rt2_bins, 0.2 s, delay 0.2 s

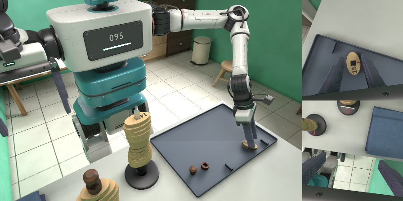R 300 -290 357, 0 0 -100, 0 -100 0, 128. L 504 383 44, 37 17 -91, 43 -90 0, 42. Base. Camera 750 -251 672, -68 42 -60, 54 84 -2

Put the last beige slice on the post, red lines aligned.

0 128 128 128 128 128 128 0 128 128 121 128 128 128 172 128 128 128
